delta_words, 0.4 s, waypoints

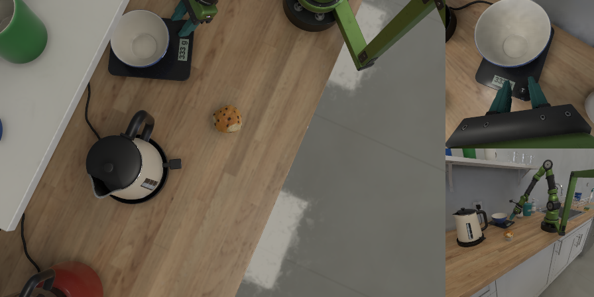R -100 1013 437, -49 84 -22, -41 0 91, 36. Camera 1081, 1 99 11, 100 -1 0

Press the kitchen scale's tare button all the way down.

R right 1 down 11 away 2 tipaway 0
